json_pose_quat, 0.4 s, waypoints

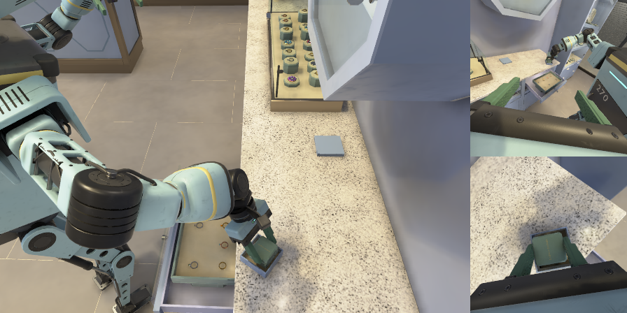R 317 -663 932, 9 -48 -87, -98 -17 -1, 55. L 448 110 1278, -13 -93 -33, -99 12 4, 110. Camera 11 -922 1688, 45 52 -72, 74 -67 -3
{"right": {"position": [0.317, -0.663, 0.932], "rotation": [0.161, 0.740, -0.623, 0.198], "gripper": 0.055}, "left": {"position": [0.448, 0.110, 1.278], "rotation": [0.443, 0.548, -0.605, 0.372], "gripper": 0.110}}

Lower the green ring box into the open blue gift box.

{"right": {"position": [0.317, -0.663, 0.928], "gripper": 0.046}, "left": {"position": [0.448, 0.109, 1.278]}}
